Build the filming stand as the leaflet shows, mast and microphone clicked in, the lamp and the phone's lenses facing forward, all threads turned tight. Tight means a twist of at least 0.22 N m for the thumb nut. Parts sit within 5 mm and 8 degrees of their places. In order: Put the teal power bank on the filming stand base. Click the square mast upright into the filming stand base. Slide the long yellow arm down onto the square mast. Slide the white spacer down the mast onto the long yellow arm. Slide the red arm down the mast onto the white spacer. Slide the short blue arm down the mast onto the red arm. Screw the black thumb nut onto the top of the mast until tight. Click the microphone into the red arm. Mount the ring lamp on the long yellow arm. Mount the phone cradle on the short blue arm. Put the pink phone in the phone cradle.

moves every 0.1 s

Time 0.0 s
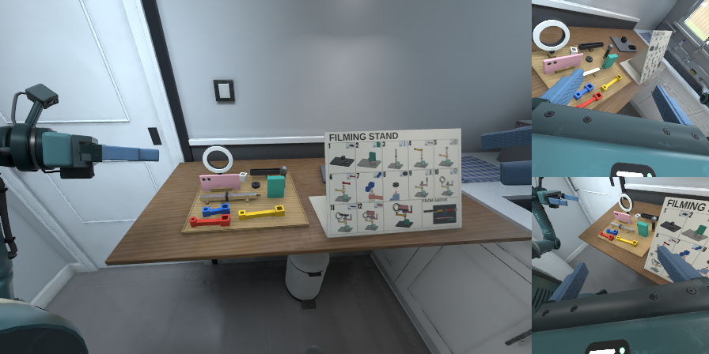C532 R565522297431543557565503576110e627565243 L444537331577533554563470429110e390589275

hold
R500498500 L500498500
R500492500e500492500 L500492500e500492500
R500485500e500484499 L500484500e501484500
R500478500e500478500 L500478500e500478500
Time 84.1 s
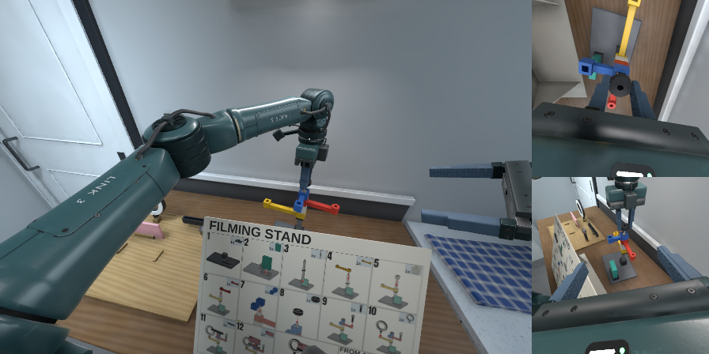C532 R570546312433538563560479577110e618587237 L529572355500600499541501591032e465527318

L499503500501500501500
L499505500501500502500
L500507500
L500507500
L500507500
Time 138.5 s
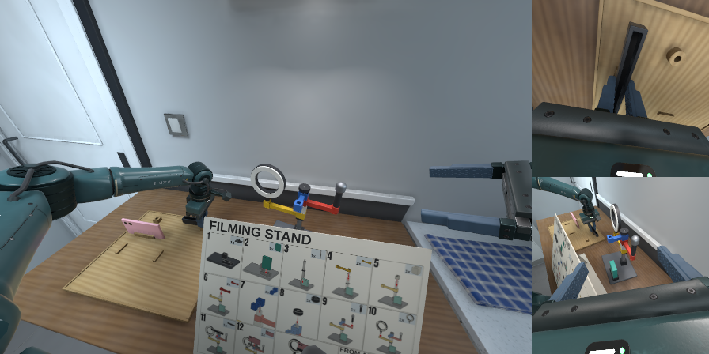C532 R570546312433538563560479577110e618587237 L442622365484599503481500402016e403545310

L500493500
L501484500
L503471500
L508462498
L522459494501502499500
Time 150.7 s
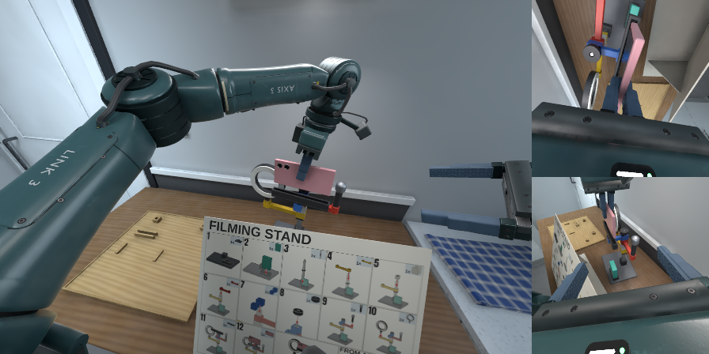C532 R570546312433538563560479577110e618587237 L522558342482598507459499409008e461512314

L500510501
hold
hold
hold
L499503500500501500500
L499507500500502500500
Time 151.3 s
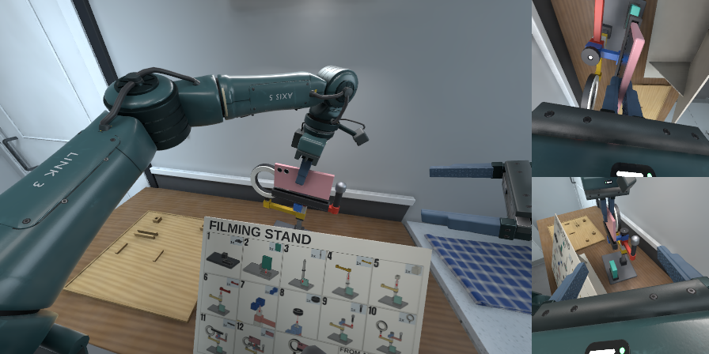C532 R570546312433538563560479577110e618587237 L522561342482598507458499409008e460513315

L499509500
L500509500
L500509499
L500509499
L500508500
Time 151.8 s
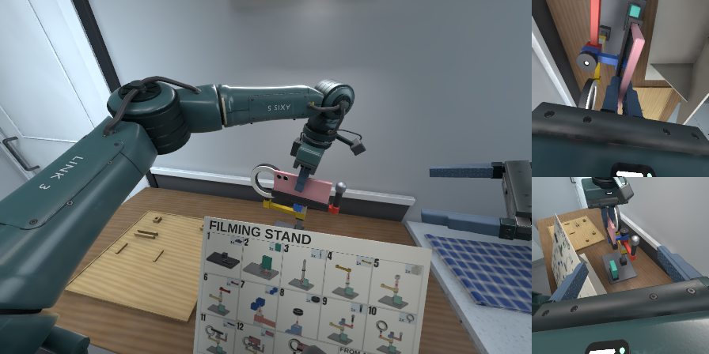C532 R570546312433538563560479577110e618587237 L522566342483598507457499410008e459515316

L500507501
hold
hold
hold
hold
hold
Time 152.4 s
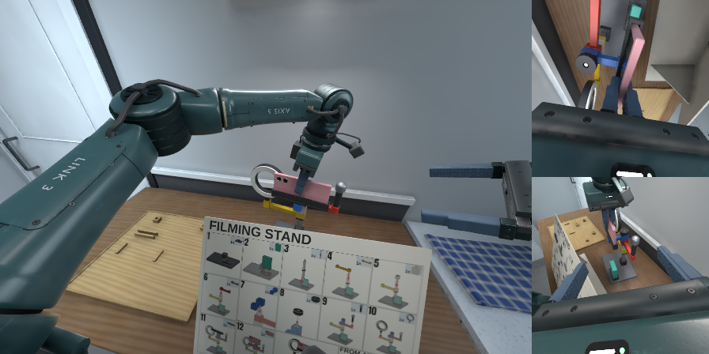C532 R570546312433538563560479577110e618587237 L522568342483598507457499410008e459516316

L500501499500500500510
hold
L500500500
hold
L500496500
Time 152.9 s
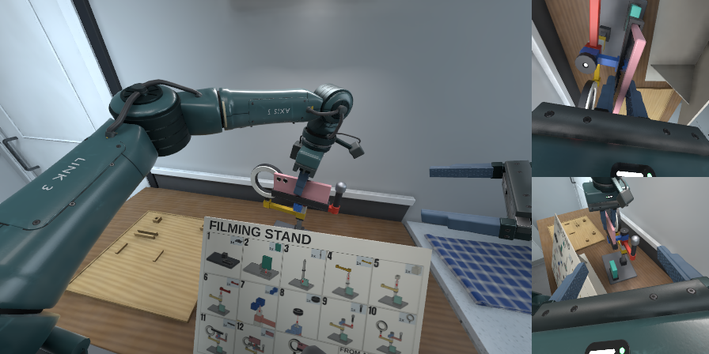C532 R570546312433538563560479577110e618587237 L521568342483598507457499410018e459516316

L500490500
L500480500
L500469500
L499462498
L496460496502500499500e496478490
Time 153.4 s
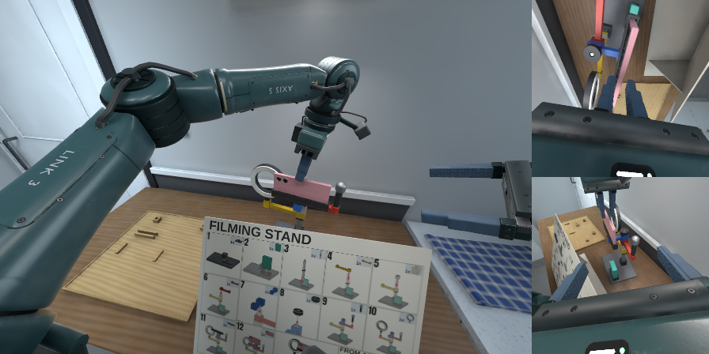C532 R570546312433538563560479577110e618587237 L521555342483598507457499410018e460511314

L488465492505500496500e480472489
L478476486508500493500e458474491
L471486481511500491500e446482493
L470492479512500491500e444489492
L475495481510500492500e454494491
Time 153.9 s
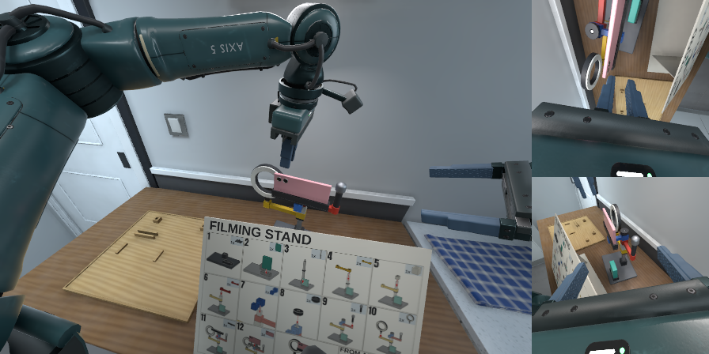C532 R570546312433538563560479577110e618588237 L510544334495597524458520411018e439500309

L483496486506500494500e468497492
L490498492503500497500
hold
hold
hold
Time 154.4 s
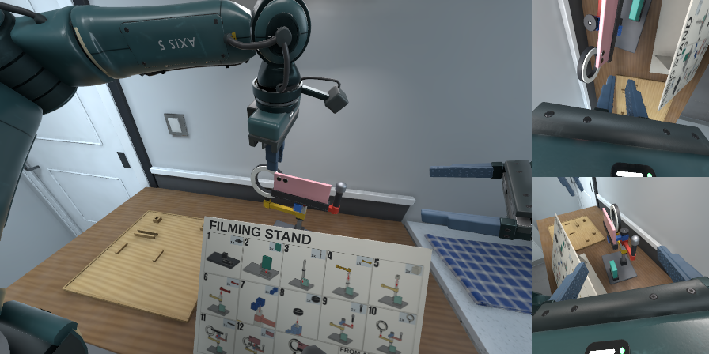C532 R570546312433538563560479577110e618587237 L504542330501595530460528413018e430499307

hold
hold
hold
hold
hold
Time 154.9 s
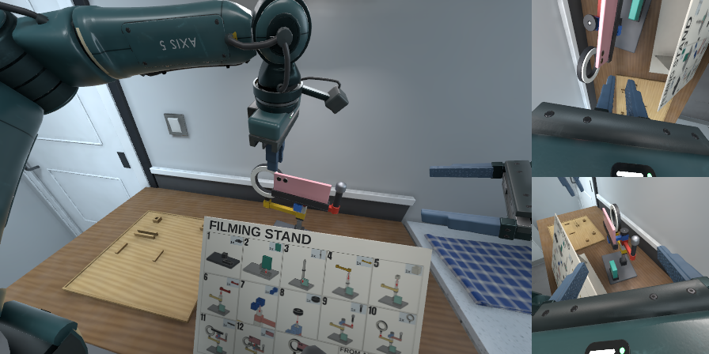C532 R570546312433538563560479577110e618587237 L504542330500595530460528413018e430499307

hold
hold
hold
hold
hold
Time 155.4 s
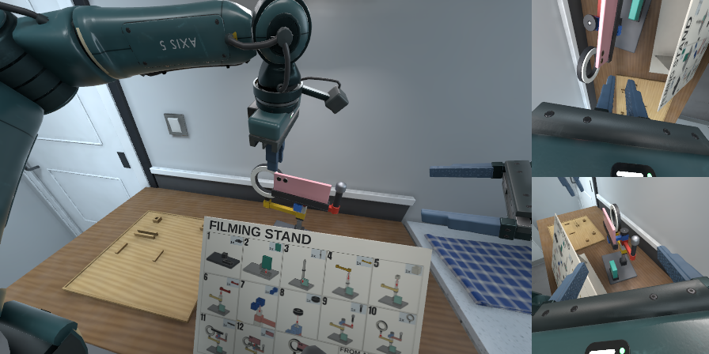C532 R570546312433538563560479577110e618587237 L504542330500595530460528413018e430499307

done
